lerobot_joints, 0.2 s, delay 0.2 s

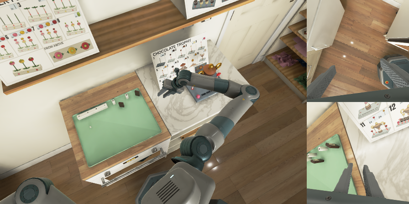R joints 114 111 -114 128 -96 66 -99, 404 -531 973, 43 18 -88, -78 -41 -47, 30. L joints 99 -7 90 91 81 91 95, 560 554 1072, 0 0 -100, 0 -100 0, 128. Torso joints 733. Base. Camera 119 8 2063, 25 -38 -89, -85 -52 -2
{"right_j1.pos": 114.3, "right_j2.pos": 111.2, "right_j3.pos": -114.4, "right_j4.pos": 127.9, "right_j5.pos": -95.9, "right_j6.pos": 66.0, "right_j7.pos": -99.1, "right_grip.pos": 23, "left_j1.pos": 99.5, "left_j2.pos": -6.6, "left_j3.pos": 89.7, "left_j4.pos": 91.2, "left_j5.pos": 80.6, "left_j6.pos": 91.1, "left_j7.pos": 95.2, "left_grip.pos": 100, "t1.pos": 733.4, "forward.pos": 0.0, "left.pos": 0.0, "turn_left.pos": 0.0}

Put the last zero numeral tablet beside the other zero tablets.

{"right_j1.pos": 113.3, "right_j2.pos": 106.4, "right_j3.pos": -115.9, "right_j4.pos": 126.6, "right_j5.pos": -97.9, "right_j6.pos": 61.9, "right_j7.pos": -115.2, "right_grip.pos": 23, "left_j1.pos": 99.4, "left_j2.pos": -6.6, "left_j3.pos": 89.8, "left_j4.pos": 91.2, "left_j5.pos": 80.6, "left_j6.pos": 91.1, "left_j7.pos": 95.2, "left_grip.pos": 100, "t1.pos": 733.4, "forward.pos": 0.1, "left.pos": 0.0, "turn_left.pos": 0.0}
